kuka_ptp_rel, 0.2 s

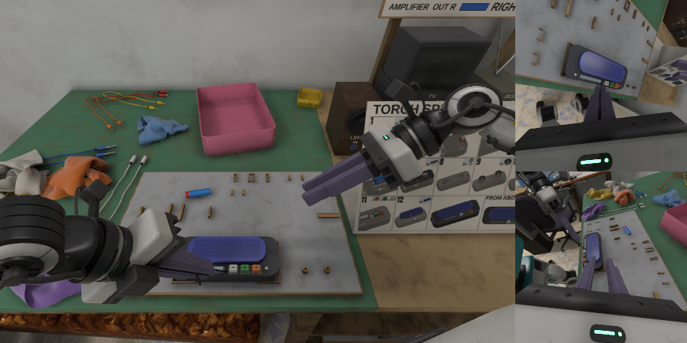R joints 3 80 -5 119 -59 59 -33, 393 -217 174, 20 76 -62, 82 -47 -32, 26. L joints 66 41 -76 128 -108 66 92, 351 -1 104, 8 -53 -84, 12 -83 54, 2. Torso joints 373. Base. Head -19 45. Camera 146 -27 525, 67 -23 -71, -33 -94 0

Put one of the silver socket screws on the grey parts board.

R: PTP_REL {A1 8.25, A2 -4.30, A3 -7.75, A4 0.70, A5 -3.03, A6 3.15, A7 6.13}
L: PTP_REL {A1 0.04, A2 -0.02, A3 0.03, A4 -0.04, A5 0.07, A6 0.02, A7 -0.02}
L: GRIP(0.0)
